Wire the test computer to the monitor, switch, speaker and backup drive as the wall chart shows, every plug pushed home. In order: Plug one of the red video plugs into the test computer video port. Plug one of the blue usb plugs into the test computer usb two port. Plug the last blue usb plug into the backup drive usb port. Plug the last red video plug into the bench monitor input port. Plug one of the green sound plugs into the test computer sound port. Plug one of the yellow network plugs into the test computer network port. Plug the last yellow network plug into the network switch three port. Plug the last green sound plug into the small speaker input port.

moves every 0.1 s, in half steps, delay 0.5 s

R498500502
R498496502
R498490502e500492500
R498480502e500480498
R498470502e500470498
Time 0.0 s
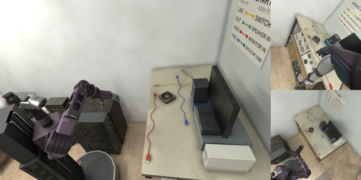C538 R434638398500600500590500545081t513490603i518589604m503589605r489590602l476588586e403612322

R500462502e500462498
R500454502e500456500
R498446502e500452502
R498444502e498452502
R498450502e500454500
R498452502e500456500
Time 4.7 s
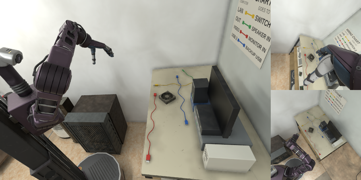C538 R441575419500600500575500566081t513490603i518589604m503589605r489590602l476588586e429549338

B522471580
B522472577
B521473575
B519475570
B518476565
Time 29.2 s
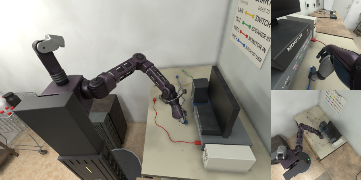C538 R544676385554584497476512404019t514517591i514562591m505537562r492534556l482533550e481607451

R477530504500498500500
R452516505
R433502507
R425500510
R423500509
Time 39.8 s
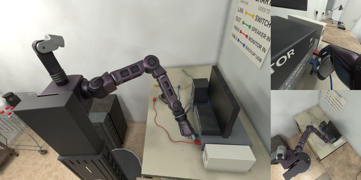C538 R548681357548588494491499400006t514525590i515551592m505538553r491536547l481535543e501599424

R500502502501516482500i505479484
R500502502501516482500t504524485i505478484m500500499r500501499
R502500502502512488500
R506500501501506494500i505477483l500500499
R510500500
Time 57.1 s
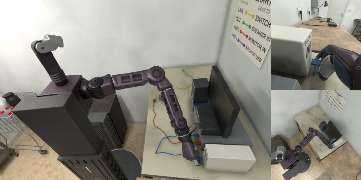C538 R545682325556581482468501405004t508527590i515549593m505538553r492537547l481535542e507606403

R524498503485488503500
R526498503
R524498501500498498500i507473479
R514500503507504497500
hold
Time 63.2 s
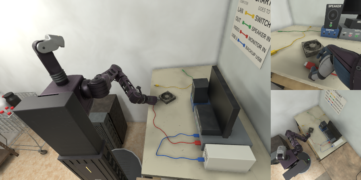C538 R501683440515578560597500477017t514518590i514560591m505537562r492534555l482533550e436626467

hold
Rr500500499
hold
Rt500505500i500495500
R498506502
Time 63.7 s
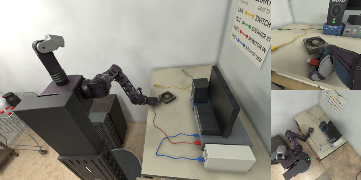C538 R501689443515578560597499477018t514518590i514561592m505536563r492534556l482533551e436626467

Ri501495500
R498508502i501495500
Rt500497500i501495500
Ri500495500r500500501l500500501
Rt500499500i500499499
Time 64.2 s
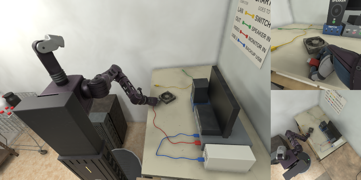C538 R501689443515579560597499477017t514518590i514560592m505537563r492534555l482533550e436626467

Rt501506499i501496498m500500499r500501500l500501500
Rt501512497i502492495m500500497r500500498l500500498
Rt501514495i502488494
Rt501513495m500500497r500500497l500500498
R495506503i502487494m500500497l500500498
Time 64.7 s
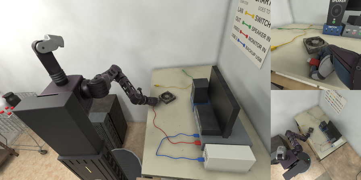C538 R501689443515579559597499477012t514520590i515552592m505536563r492533555l482533549e436627467

Rt501514494r500500498
R495502503i503486493m500500497r500500498l500500498
R495486503r500500498
R496468501
R496458499502500500500t501512494i502488493m500500498r500500498l500501498
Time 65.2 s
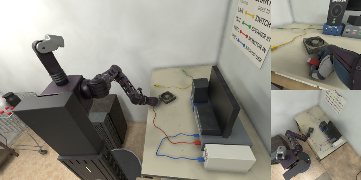C538 R502689443515579559597499477009t514523591i515552592m505537560r492533553l483533548e436627467

R496460499t501508497i502491496m500500498r500500498
R498474500t500506497i501492496m500500498r500501498
Rm500501498l500501499
hold
Rr499501499
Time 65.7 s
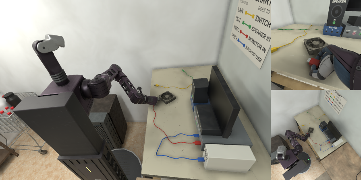C538 R501685443515579560597500477009t514523591i515552592m506537556r492533550l482533545e436623468

hold
R506498491500506500500e512494500
R521496478498518498500e523490498
R538494461499532496500e530482502
R555492446497544495500
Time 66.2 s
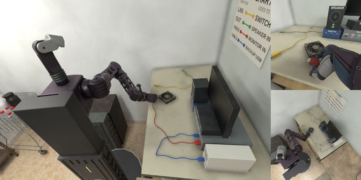C538 R501681443514579560597500477009t515523591i515552592m506538553r492534548l482535543e436621469

R564492435497552495500t501507497r500501499
R569490430494556497500t501509496i502490495
R565488427494558497500t501510496i502489495
R556486423494560499500t500511495i502488494r500501500e557462489
R545482417494560501500t501513494i503487493e562456484
R534480411495560503500t501514493i503486492
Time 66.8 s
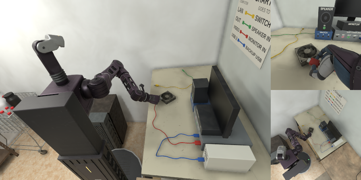C538 R509680436527579555591498458009t515523591i515552592m506538553r491535548l482535543e442618469

R526476407497558506500
R521476404497558507500
R519474400498556508500
R519474400500554508500
R522472398500552508500t501511495i500487493
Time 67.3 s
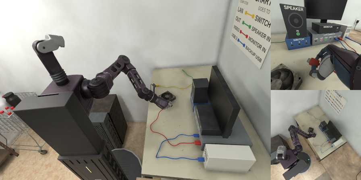C538 R525677416551580532559494420009t515523591i515552592m506538553r492536547l482535543e456609466

R522472396502546509500t501507497i499491496
R522474396503540507500t501506497i500492496
R520476398505538507500
R523480413503532505500
R529488434503522505500
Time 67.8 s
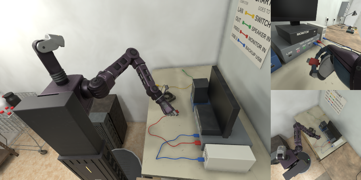C538 R531671390554584504514496401009t514524591i517552593m506538553r492536547l482535543e475596456

R537496458502512502500
R539502479500506500500
R530504492t500508496i502490495
R515502499t500506497i501492496
hold
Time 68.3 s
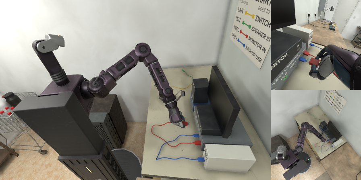C538 R537666364547588488478499402009t515523591i515552593m506538553r492536547l482535543e493584434

hold
hold
hold
hold
R500500502
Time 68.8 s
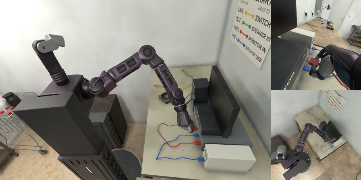C538 R545666358545588486472499404009t515523591i515552593m506538553r492536547l482535543e498585426

hold
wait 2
R500498500496498497500
R504498499495496493500
R506498499494494491500
R506498499494494491500
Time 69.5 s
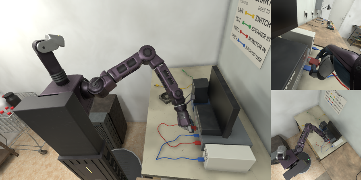C538 R545666358545588486472499404009t515523591i515552593m506538553r492536547l482535543e498585426

R504498499
R504498501
R502498502500500498500
R502498502
R500498500498492500500
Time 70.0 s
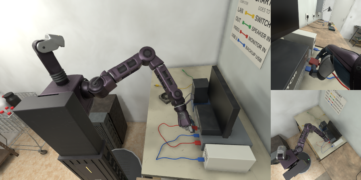C538 R546666358550585484475496403009t515523591i515552593m506538553r492536547l482535543e497589429

R500498498500484500500
R501498494500480500500
R503498493500482500500
R503498494500488500500
Rt500507497i502490495
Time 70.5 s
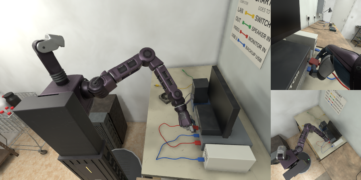C538 R548666358551584484476496403009t515523591i515552593m506538553r492536547l482535543e497589430

Rt501509496i502489494
Rt501510496i503488493
Rt501511495i503487492
R500500502501506496500t502518491i504481488m500500501
R499500504502514490500t503524486i503477482
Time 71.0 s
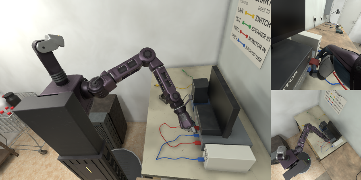C538 R548666357553584491490496401009t514523591i515552593m506538553r492536547l482535543e497589429

R499500504505522487500i504476482
R499500504505524487500t504523487i505477484m500500499
R500500502504520489500t505524486i505477483
R504498501t505525484i506476481
R506498499
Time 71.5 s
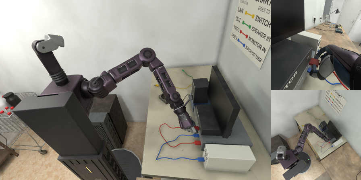C538 R548666357554584490487497401009t514523591i516552592m506538553r492536547l482535543e497590429

R511498498
R513500498
R515500499
R516500499
R518500499
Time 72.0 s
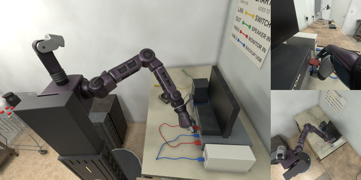C538 R549666358559579484473501404009t513524591i515552593m506538552r492536547l482535543e497591431

hold
R514500503
R512500502
hold
hold
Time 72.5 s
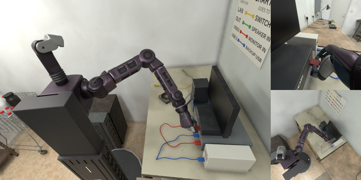C538 R550666357559579484472501404008t512524591i515553593m506538552r492536547l482535543e497592430

R504500503500496500500
R494500501500492500500
R493500503
hold
hold
R496498501t505522488i505476484m500500501
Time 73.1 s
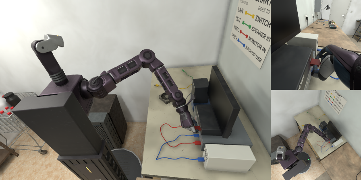C538 R550666357559579484472501404008t511525591i514554593m506538552r492536547l482535543e498592429

Rt503512494i502488492m500499504r500499503l500500501
Rt502498499i500503498m500498507r500497505l501499505
Rt501492500i499508498m500500505r500499504l501498506
Rt501491501i499509499m500500505r500499503
Rt500493500i499508500m500501504r500500503l500499503
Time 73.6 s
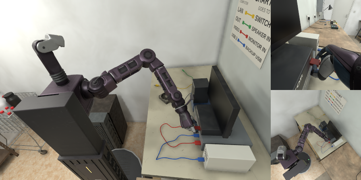C538 R550666357559579486476501403008t513525591i515553593m506538552r492536547l482535543e497591430

Rt500498499i500503500r500500502
Rt500500499i500499500r500500502
Rt500501500i500499500r500500502
Ri500499500
R494488501r500500502
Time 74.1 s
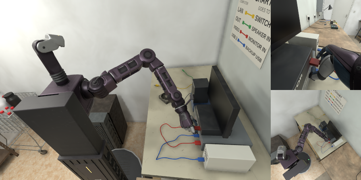C538 R550666357559579486475501403019t514517591i514561591m506536560r492534552l483533549e497591430

R483472503
R471460511500496500500
R463456521500492500500r500500499
R456466538500486500500r500500499
R452484560500478502500
R451500574499472504500
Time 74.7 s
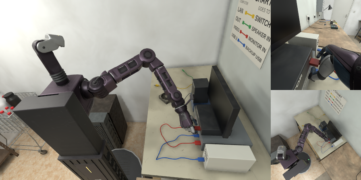C538 R550665357559579486475501403020t514517590i514562591m506537562r492534556l482533550e497591430

R453506576497470504500
R458506567499472504500e457500545
R468504551500480502500e468496526
R478504530500488502500e481498515
R489502512500494500500e493502507
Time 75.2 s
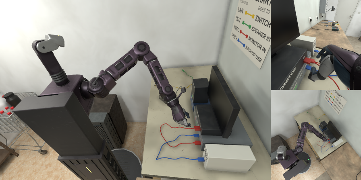C538 R540657365560580492485501401020t514517590i514562591m506537562r492534556l482533550e489582438

R497500504
hold
hold
B502497505
B508489518
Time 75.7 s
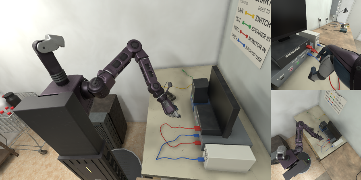C538 R532658381559581503505499400020t514517590i514562591m506537562r492534556l482533550e480582449

B515479536
R505502507500500502500 B521471550
B525467557
R499500504 B525467556
B520472548
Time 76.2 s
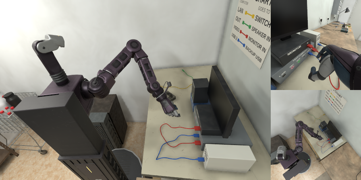C538 R533658385559581505509500400020t514517590i514562591m506537562r492534556l482533550e480582452

B513481532
B506492514
hold
hold
hold
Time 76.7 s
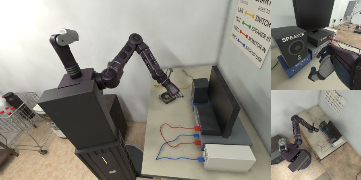C538 R546659427556581516528500404020t514517590i514562591m506537562r492534556l482533550e480582481

hold
hold
hold
hold
R513506515500498498500t501506500i501494500
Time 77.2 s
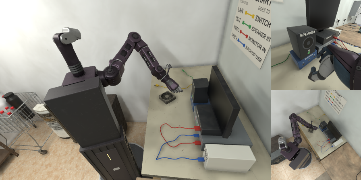C538 R546658431556581518530500405020t514517590i514562591m506537562r492534556l482533550e479581484

R532518533500496498500t501512500i501488500
R553530551500492498500t500507500i500495500
R565536564501490496500t500505498i501496498m500500499r500500499l500500499
R577538566501490496500t500497500i500497500m500499500r500501500l500501500
R584540561503490496500t500501500i500498500r500501500
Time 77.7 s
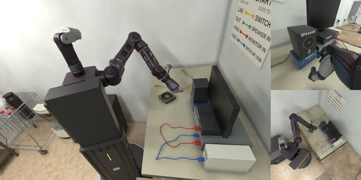C538 R546659432556581518530500405019t514517590i514562591m506537562r492534556l482533550e479582484

R593540545502490498500t501507497i502489496m500500499r500500499l500500499
R601540528502492498500t500502500i500498500m500500501r500499500l500499500
R608538511500492498500m500500501
R608536501500494498500t501507497i501494498m500500499r500500499l500500499
R603534495500494500500t500501501i500502501m499500500r500501500l500500501
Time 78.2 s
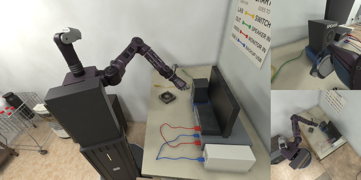C538 R563667446556580522537499407006t514525590i515552591m506537562r492534555l482533550e482591485

R591532495t501505498i501496498m500500499r500500499l500501500
R564534496500496498500t499497502i499505502m500500501r500500501l500500501
R537534497
R510534500502500498500i499504502
R487532502502504500500t500498501e494542497
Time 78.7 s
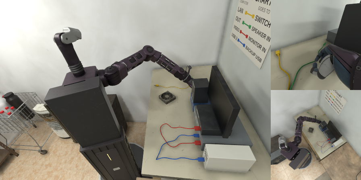C538 R590678451555579526543500410000t515531588i516545589m506536562r492534555l482533549e499604474

R460522508500514502500
R436510514498522502500
R422504522500528502500
R420502523500530502500
R422502522502530502500l501500500
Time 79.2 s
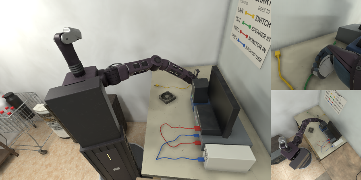C538 R602687451556579527544500410001t514530590i515549591m505536562r492534555l482533550e509618460

R422502522502530500500
R422502522500530500500
R422502524500530502500
R424502526500530502500
R425502528500532502500
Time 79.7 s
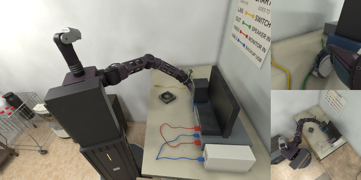C538 R586689454558580515525499403001t515529590i515550591m505536562r492534555l482533550e499619472

R425502530502532502500
R424500532502530502500t499499501
R425500530502528502500
R427500529500526500500
R426500526500520500500
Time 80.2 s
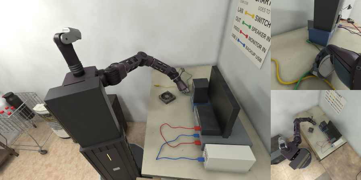C538 R568689460558581500501499400001t515529590i515550591m505536562r492534555l483533550e486617483

R426500524500514500500
R424500522
R423500520500504500500
R423500520r500500501
R428498517500502500500t499498500
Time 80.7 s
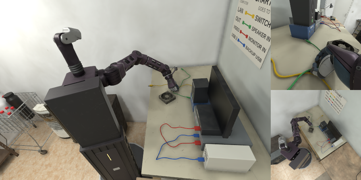C538 R550689467555583487477500403001t515529591i515550591m505536562r492534555l483533550e477616488

R440480513
R457460510
R481450504t500500501
R496454499t500501500
R503470496
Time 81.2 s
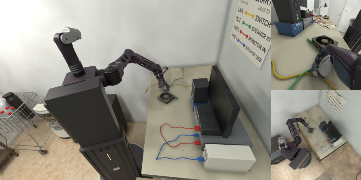C538 R531689472554583485472500404001t515529591i515550591m505536562r492533555l483533550e463612493

hold
hold
hold
hold
hold
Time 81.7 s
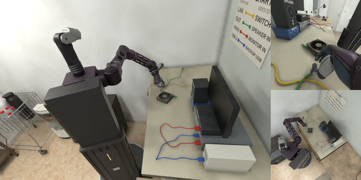C538 R525680474554583484472500404002t514528591i515550591m505536562r492534556l483533550e455604495

R499498496
hold
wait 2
R505496487502504509500t500495500i499505500
R514494472506510520500e559466489
R527492456510514531500
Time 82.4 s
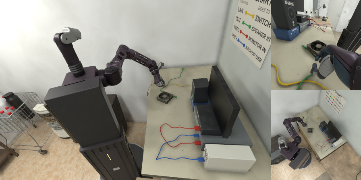C538 R525679474554583484472500404002t514529591i515550591m505536562r492534556l483533550e455603495

R533492447513516537500
R533494443517518540500
R534496441519520540500
R534498441519520540500
R534502439519520540500
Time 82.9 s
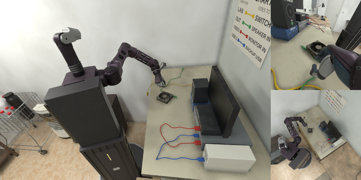C538 R526679471546588484467500405008t514525591i515554592m505536562r492534556l483533550e460600494

R532506441521518537500
R529508445522516533500
R522506457517514526500
R516504470513510519500
R507502485506506509500
